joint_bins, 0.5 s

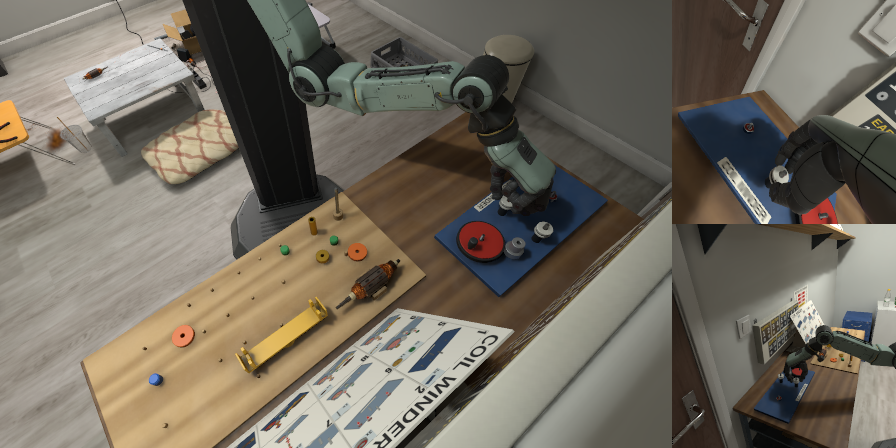R joints -43 23 90 -2 -76 3, 547 451 64, 1 0 -100, 76 64 0, 25, tips 19 33 149, 31 77 149, 8 77 150, -14 51 67. Torso joints 697. Base. Camera 902 35 673, -54 9 -84, 23 97 -5

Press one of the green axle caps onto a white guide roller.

128 129 131 128 124 128 80 128 124 128 128 133 128 128 133 128 129 126 136 128 128 128 128
